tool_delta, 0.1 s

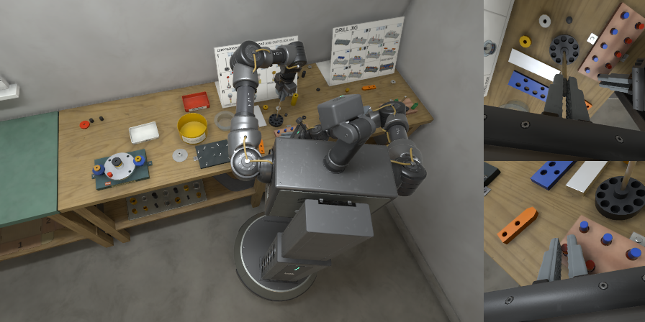R 263 1196 797, -67 64 36, 48 0 88, 10. L 240 1047 925, 0 100 0, 52 0 -85, 7. Base. Camera 1244, 4 88 48, 100 -4 0

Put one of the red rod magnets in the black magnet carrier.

R517502487500500500497 L500500499500500500494 B500500500
